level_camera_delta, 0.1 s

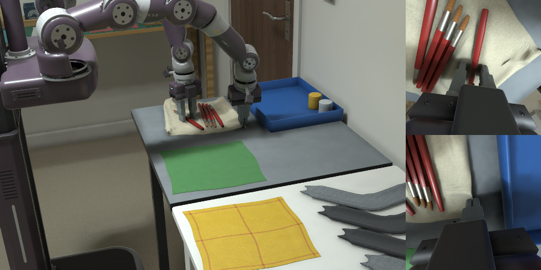R 93 746 1654, -6 98 20, 97 0 26, 2. L -85 749 1704, 1 100 -2, -86 0 -51, 29. Base. Camera 766, -2 43 90, 100 5 0

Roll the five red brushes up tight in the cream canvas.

R500500500500500500499 L500500500500500500500 B500500500
